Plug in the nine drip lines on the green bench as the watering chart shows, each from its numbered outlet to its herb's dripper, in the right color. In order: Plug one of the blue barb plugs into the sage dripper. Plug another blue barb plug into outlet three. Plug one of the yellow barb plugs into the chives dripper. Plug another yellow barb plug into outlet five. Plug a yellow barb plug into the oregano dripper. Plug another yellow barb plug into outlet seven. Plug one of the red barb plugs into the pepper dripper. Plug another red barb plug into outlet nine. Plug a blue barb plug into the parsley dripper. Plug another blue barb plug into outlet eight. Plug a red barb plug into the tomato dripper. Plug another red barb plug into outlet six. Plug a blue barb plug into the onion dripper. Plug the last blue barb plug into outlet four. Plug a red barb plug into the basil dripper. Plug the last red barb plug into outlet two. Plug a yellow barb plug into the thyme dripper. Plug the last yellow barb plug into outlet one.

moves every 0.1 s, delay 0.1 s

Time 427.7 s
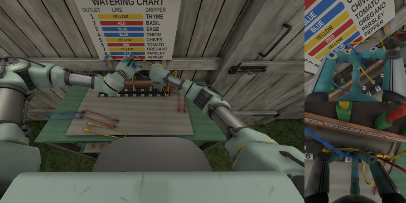C553 R520639392514590541594501467011t500472647i506502649m494502648e566588322 L477585389525517595597504474007t500524631i505501632m495500631e400549316 E500553

Rt500505500m506498498
Rt500506498i487494493m513494493
Rt500521490i469484476m530484476
Rt500533480i458477455m542478456
Rt500536477i455476447m544477448
hold
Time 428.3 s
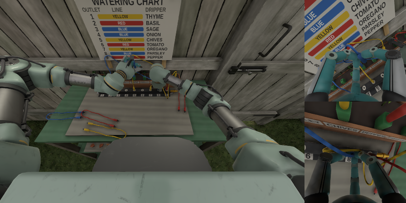C553 R520639392514590541594500466005t500478646i505501649m495501648e566588322 L477585389525517595597504474007t500524631i505501632m495500631e400549316 E500553

R500498499t500533478
hold
hold
R501500499t500532479
R501503499
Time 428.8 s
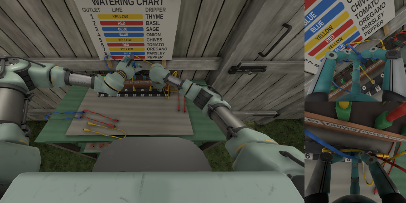C553 R520639392514590541594500466004t500479645i505501649m496501648e566588322 L477585389525517595597504474007t500524631i505501632m495500631e400549316 E500553

R501506499
R501509499
R501512499
R501515498
R500515497
